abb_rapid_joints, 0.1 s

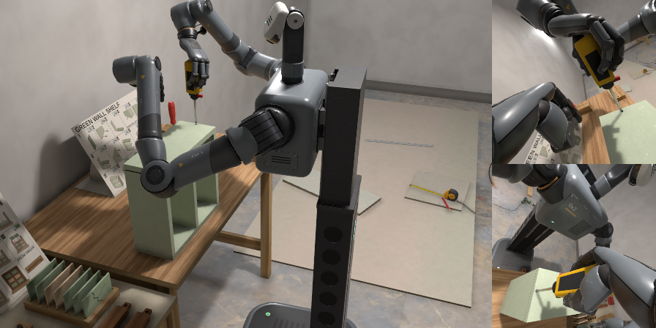R joints 62 57 -14 118 134 -105 -61, 395 -98 475, 18 20 -96, -82 58 -3, 39, tips 15 19 123, 26 71 125, 6 78 125, -14 63 120. L joints 54 35 -20 114 92 -82 -8, 494 -33 431, -5 -31 -95, -13 95 -30, 0, tips 23 -44 81, 23 -47 124, 6 -44 75, -13 -40 67. Torso joints 682. Base. Camera -254 1461 1092, 26 -84 -48, -96 -28 -1
T_ROB_R: MoveAbsJ [62.4,56.6,-14.2,117.8,134.3,-104.8,-61.2], vmax, fine, tool0;
T_ROB_R: g_MoveTo 38.7;
T_ROB_R: Set_thumb [15.1,18.9,122.9];
T_ROB_R: Set_index [25.7,70.7,124.7];
T_ROB_R: Set_middle [5.6,77.5,124.8];
T_ROB_R: Set_ring [-14.1,63.4,120.1];
T_ROB_L: MoveAbsJ [54.1,34.6,-20.4,113.6,91.7,-81.9,-7.8], vmax, fine, tool0;
T_ROB_L: g_MoveTo 0.0;
T_ROB_L: Set_thumb [23.3,-44.1,80.5];
T_ROB_L: Set_index [23.5,-46.9,123.7];
T_ROB_L: Set_middle [5.6,-43.7,74.8];
T_ROB_L: Set_ring [-13.1,-40.5,66.9];
Set_torso [682.3];
Set_base [0.0,0.0,0.0];

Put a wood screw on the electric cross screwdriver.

T_ROB_R: MoveAbsJ [61.5,56.6,-14.6,118.1,133.5,-104.3,-61.5], vmax, fine, tool0;
T_ROB_R: g_MoveTo 23.7;
T_ROB_R: Set_thumb [27.1,74.9,92.9];
T_ROB_R: Set_index [22.7,34.7,109.7];
T_ROB_R: Set_middle [5.6,57.1,118.5];
T_ROB_R: Set_ring [-15.1,63.4,120.1];
T_ROB_L: MoveAbsJ [54.2,34.5,-20.4,113.3,91.8,-81.9,-8.0], vmax, fine, tool0;
T_ROB_L: Set_thumb [23.5,-44.6,80.6];
T_ROB_L: Set_index [23.5,-46.8,124.0];
T_ROB_L: Set_middle [5.6,-43.7,74.7];
T_ROB_L: Set_ring [-13.1,-40.5,66.8];
Set_base [0.1,0.0,0.0];
